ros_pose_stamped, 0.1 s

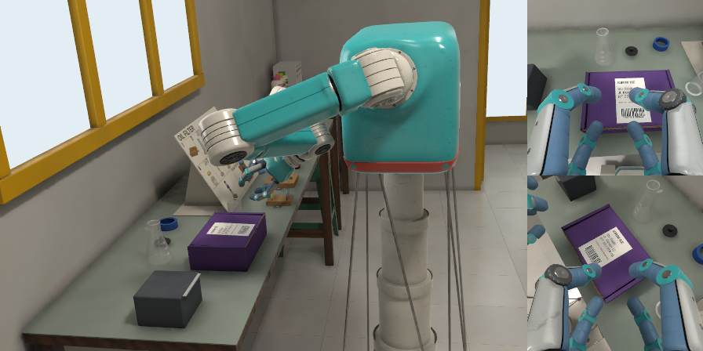R 409 -28 208, 34 60 -73, 36 -80 -49, 44, tips 0 -28 123, 29 0 123, 0 29 123, -28 0 123. L 364 127 203, 81 0 -59, 42 -70 58, 44, tips 0 29 123, 29 0 123, 0 -28 123, -29 0 123. Base. Camera -80 1442 685, 28 -91 -31, -96 -27 -8
right_pose: {position: {x: 0.4088, y: -0.0280, z: 0.2083}, orientation: {x: -0.921, y: -0.124, z: -0.224, w: 0.294}}
right_gripper: {position: 0.0436}
right_thumb: {thumb_x: 0.0000, thumb_y: -0.0283, thumb_z: 0.1233}
right_index: {index_x: 0.0286, index_y: 0.0000, index_z: 0.1233}
right_middle: {middle_x: 0.0000, middle_y: 0.0286, middle_z: 0.1232}
right_ring: {ring_x: -0.0284, ring_y: 0.0000, ring_z: 0.1232}
left_pose: {position: {x: 0.3644, y: 0.1267, z: 0.2032}, orientation: {x: 0.821, y: 0.345, z: 0.419, w: 0.177}}
left_gripper: {position: 0.0438}
left_thumb: {thumb_x: 0.0000, thumb_y: 0.0287, thumb_z: 0.1230}
left_index: {index_x: 0.0286, index_y: 0.0000, index_z: 0.1231}
left_middle: {middle_x: 0.0000, middle_y: -0.0285, middle_z: 0.1232}
left_ring: {ring_x: -0.0286, ring_y: 0.0000, ring_z: 0.1233}
base: {forward: 0.0000, left: 0.0000, turn_left: 0.000}

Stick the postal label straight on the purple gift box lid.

right_pose: {position: {x: 0.4091, y: -0.0291, z: 0.2083}, orientation: {x: -0.921, y: -0.120, z: -0.226, w: 0.293}}
right_gripper: {position: 0.0440}
right_thumb: {thumb_x: 0.0000, thumb_y: -0.0284, thumb_z: 0.1233}
right_index: {index_x: 0.0287, index_y: 0.0000, index_z: 0.1232}
right_middle: {middle_x: 0.0000, middle_y: 0.0286, middle_z: 0.1231}
right_ring: {ring_x: -0.0283, ring_y: 0.0000, ring_z: 0.1233}
left_pose: {position: {x: 0.3656, y: 0.1260, z: 0.2029}, orientation: {x: 0.822, y: 0.345, z: 0.419, w: 0.176}}
left_gripper: {position: 0.0440}
left_thumb: {thumb_x: 0.0000, thumb_y: 0.0288, thumb_z: 0.1230}
left_index: {index_x: 0.0281, index_y: 0.0000, index_z: 0.1231}
left_middle: {middle_x: 0.0000, middle_y: -0.0286, middle_z: 0.1232}
left_ring: {ring_x: -0.0287, ring_y: 0.0000, ring_z: 0.1232}
base: {forward: 0.0168, left: 0.0026, turn_left: -0.105}
